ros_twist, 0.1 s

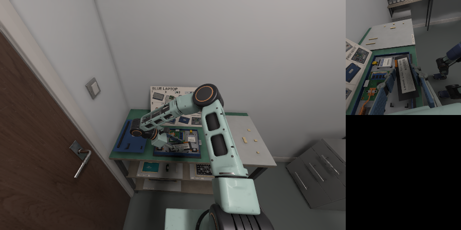R 439 117 103, 13 -73 -68, -98 -18 1, 51. Base. Head 2 43. Camera 3 138 753, 73 3 -68, 3 -100 0

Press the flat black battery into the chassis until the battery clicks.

twist: {linear: {x: 0.000, y: 0.000, z: 0.000}, angular: {x: 0.00, y: 0.00, z: 0.00}}
gripper: {position: 0.043}
cmd_vel: {linear: {x: 0.001, y: -0.003}, angular: {z: 0.00}}
head: {pan: 0.00, tilt: 0.00}
